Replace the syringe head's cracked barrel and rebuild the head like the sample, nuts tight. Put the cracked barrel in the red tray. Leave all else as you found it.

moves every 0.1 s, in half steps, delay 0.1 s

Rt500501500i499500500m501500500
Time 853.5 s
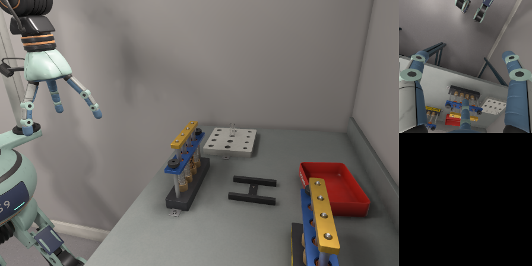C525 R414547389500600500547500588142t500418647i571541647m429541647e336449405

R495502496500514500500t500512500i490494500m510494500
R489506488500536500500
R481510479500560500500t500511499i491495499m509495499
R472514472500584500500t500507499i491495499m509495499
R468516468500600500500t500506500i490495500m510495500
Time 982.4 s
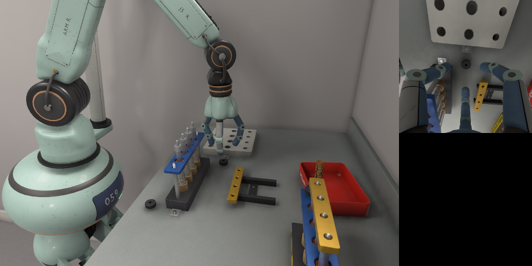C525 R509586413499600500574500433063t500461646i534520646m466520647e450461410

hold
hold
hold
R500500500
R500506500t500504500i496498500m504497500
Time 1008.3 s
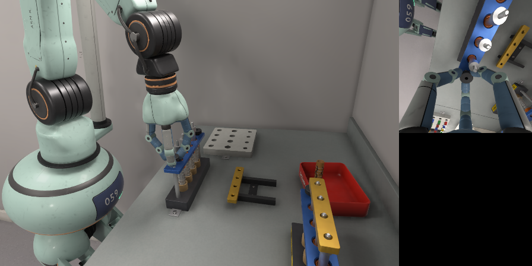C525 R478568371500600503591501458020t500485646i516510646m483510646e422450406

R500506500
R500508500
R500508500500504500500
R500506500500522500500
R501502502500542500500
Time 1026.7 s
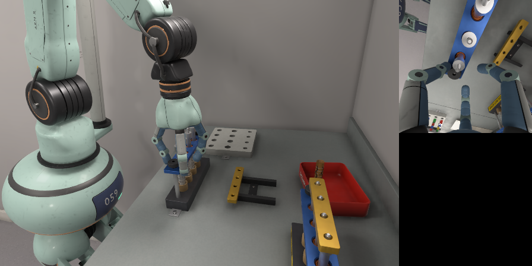C525 R485570370499600500591501458056t500461648i529517646m471517646e428452403

R462500474t500504499
R477500432t500499500
R512500456
R539500503t500498501
R532500528
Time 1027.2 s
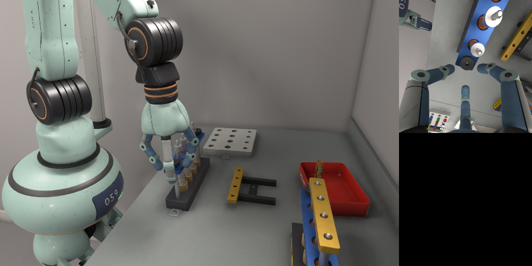C525 R480570363500600501591500458051t500467646i529517646m471517646e427452403

R514500529
R515500526
R516500523t500506499
R491500524t500508498
R464500521t500508498
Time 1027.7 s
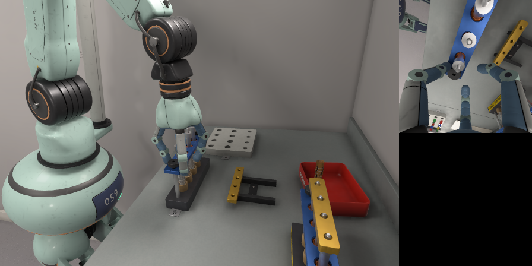C525 R485570370499600500591501458055t500461648i529517646m471517646e428452403

R464500505t500503499
R481500488t500499500
R495502487t500498501
R499502494
hold
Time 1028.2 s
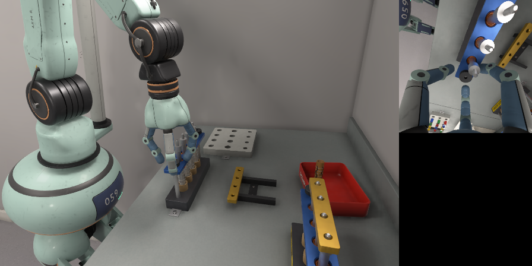C525 R479570370500600500591500458051t500467646i529517646m471517646e424451405

hold
Rt500505500i496497500m504498500
hold
Rt500506500m504498500
Rt500505500i496498500m504498500
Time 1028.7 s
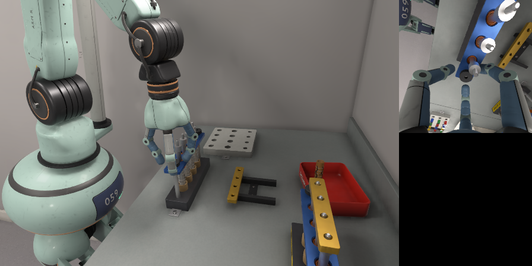C525 R479571370500600500591500458046t500470647i527515646m473516646e424451405

Rt500505500i496498500m504498500
Rt500505500i496498500m504498500
Rt500505500i496498500m504497500
Rt500505500i496498500m504497500
Rt500505500i496498500m504497500
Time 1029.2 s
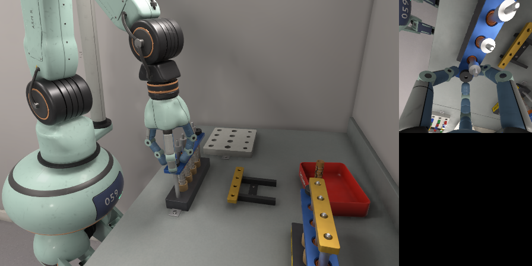C525 R479571370500600500591500458033t500478647i522513646m478513646e424451405

Rt500505500i496498500m504498500
Rt500505500i496498500m504498500
Rt500500499i496497500m504498500
Rt500506497i494496497m506497497
Rt500516492i482489490m518490490
R500502500t500525486i472484480m528484480
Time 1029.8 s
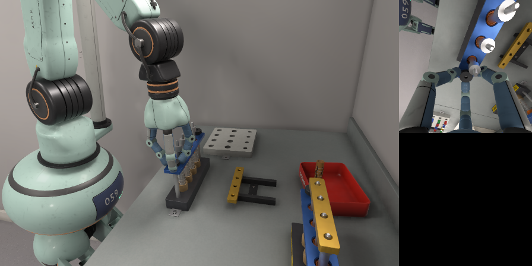C525 R479571370500600500591500458022t500482647i517510647m483510647e424451405

Rt500527484i469482477m530482477
hold
Rt500525485m530484478
R502498499
Ri471482478
hold
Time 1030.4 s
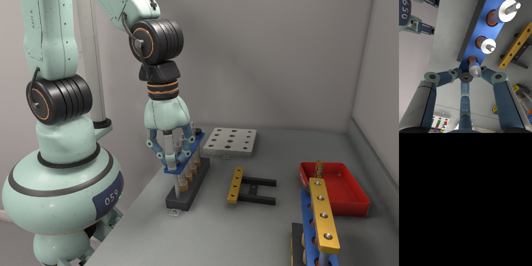C525 R479571370500600500591500458019t500484646i516509646m484508646e424451405

hold
hold
hold
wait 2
R502498499500504500500
R502498499500524500500
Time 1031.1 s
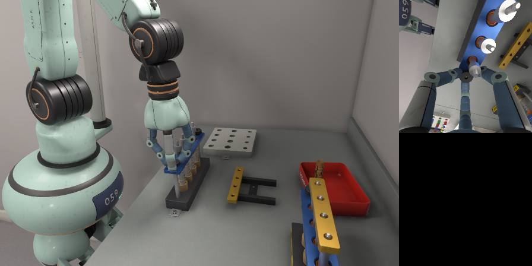C525 R479571370500600500590500457019t500484646i516509646m484508646e424451405

R503498501499550498500
R503498501499568498500
R503498501500576500500i468485477
R503498501500574500500
R503498501500560500500i468486477m527481478
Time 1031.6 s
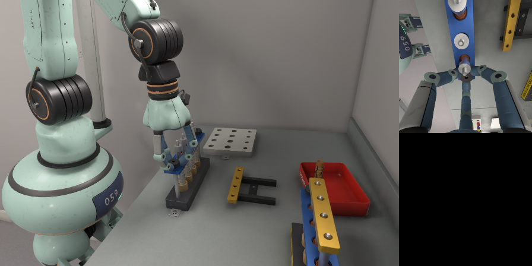C525 R479571370500600500556500417019t500484646i517507646m486510645e424451405

R503498501500536500500
R503498501500514500500
hold
hold
R502498499500496500500t500519489i475489484m522485485
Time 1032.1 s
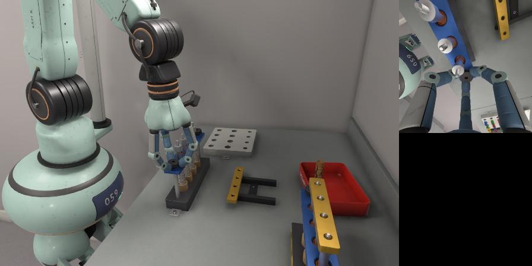C525 R479571371500600500536500407019t500484646i517508646m485510646e424451405

R502496499500486500500t500507497i491496496m508495496
R502496499499454498500t500499500i501500500m499501500
R502498499499422498500t500497500i503501500m498502500
R499498498500406500500t500496500i504501500m498503500
R499500498500410500500
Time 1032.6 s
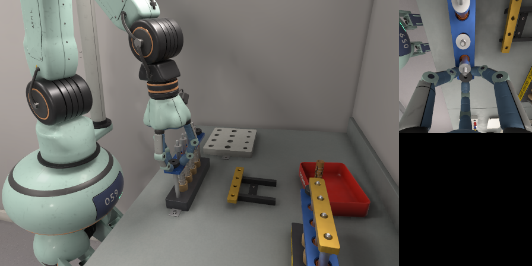C525 R479570370500600500571500430025t500481647i519509646m482510646e424451406

R500500500500444500500i501500500
Rt500498500i500501500m499500500
Rm499500500
R500500500500500500500t500498500i500502500m498500500
hold
Rt500505500i496499500m503497500
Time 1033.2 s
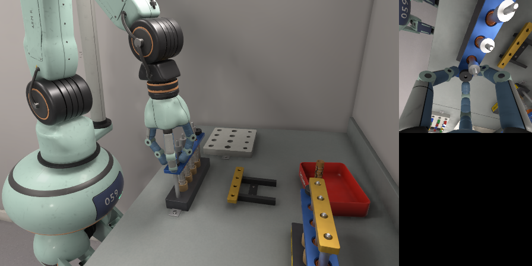C525 R479570370500600500591500458031t500477647i520511646m480512646e423451406

Rt500505500m503498500
R500502500t500505500m504498500
Rt500505500i496498500m504498500
Rt500500499i501500500m504498500
Rt500509495i489493494m511494494
Rt500519489i477486485m522487485
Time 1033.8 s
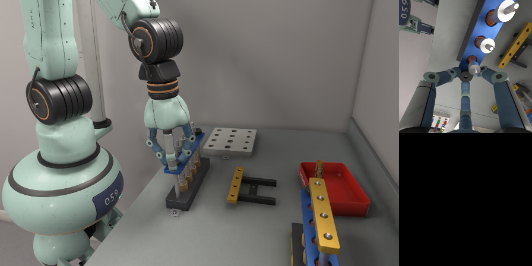C525 R479570370500600500591500458023t500481647i518510647m483510647e424451405

Rt500520490i475486484m523486484
Rt500518491i477488486m521488486
Rm521488487
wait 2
R500498500500504500500
R500498500500526500500
R500500500500550500500
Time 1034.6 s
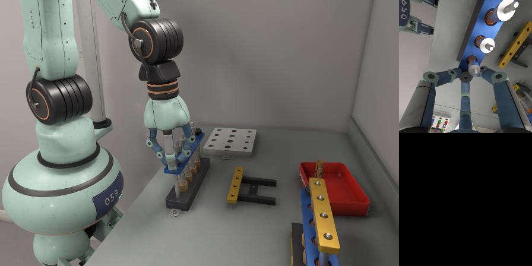C525 R479571370500600500589500454020t500483646i516509646m485509646e424451405

R500500500500566500500
R501498502500574500500
R501498502500572500500
R500500500500560500500
R502498499500534500500t500517492i477490487
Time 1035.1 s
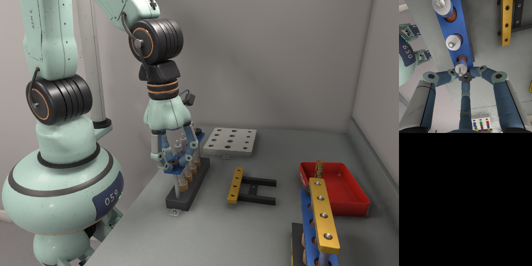C525 R479571370500600500545500411020t500483646i517508646m485509646e424451405

R502498499500514500500m520487487
Rt500520490i474488484m523485484
Rt500522488i471487481m526484481
R500500500500498500500t500518491i476489486m521487486
R500498500500496500500t500506497i492496496m508495496
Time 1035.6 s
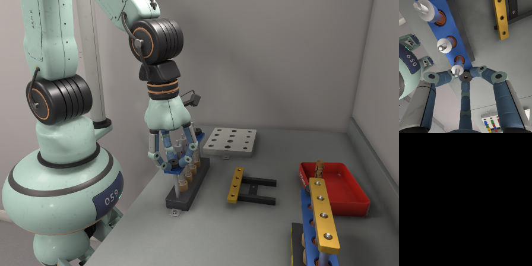C525 R479571370500600500536500407019t500483646i516509646m485509646e424451405

R500498500500486500500t500498500i501500500m499501500
R500498500500454500500t500496500i503501500m497502500
R500498500500422500500t500496500i503501500
R499500498500406500500t500498500
R499500498500410500500t500498500m499501500
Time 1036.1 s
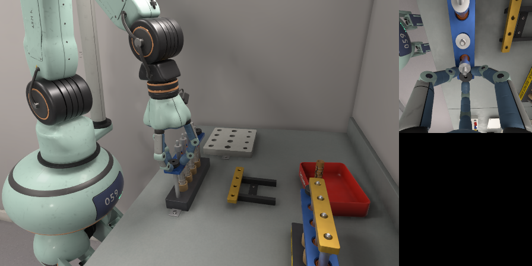C525 R479570370500600500571500430027t500479646i519510646m482511646e424451405

R500500500500444500500i501501500m498501500
R500500500500480500500t500498500
Ri501501501m498501501
hold
Rt500504501i496499501m503498501
Ri495498500
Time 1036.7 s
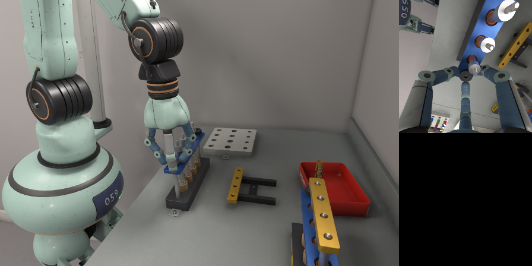C525 R479570370500600500591500458032t500476646i521511647m479512646e424451405

R500502500t500504501i495498500m505497500
Rt500506500i499499500m505497500
Rt500506499i499500499m505497499
Rt500506497i492495496m507496496
Rt500515492i479488488m519489488
Rt500519489i474485484m523486484
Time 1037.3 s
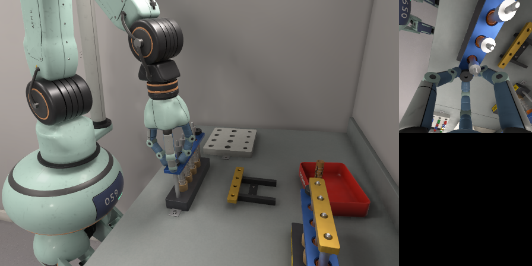C525 R479571370500600500591500458022t500482647i518510647m484510647e424451405

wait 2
Rm522487486
Ri476485485
R500498500500504500500
R500498500500526500500
R501498502500550500500
R501498502500566500500
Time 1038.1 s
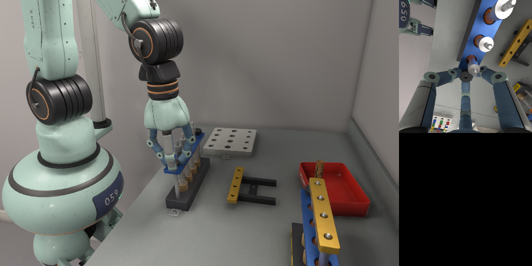C525 R479571370500600500587500450020t500483646i517509646m486509646e424451405

R501498502500576500500t500521489i472485482m524485483
R501498502500572500500t500523487i470484479m527483480
R503498501500560500500t500525485i467482476m529481477
R503498501500536500500
Ri467483476
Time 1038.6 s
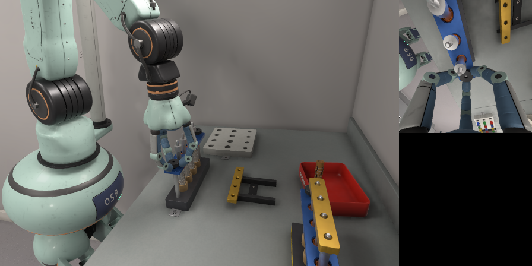C525 R479571370500600500541500409019t500483646i517509646m486510646e424451405

hold
hold
R503498501500496500500t500513493i482490490m516489490
R503498501500486500500t500499500i500499500m501500500
R503498501500454500500t500498500i502501500m498501500
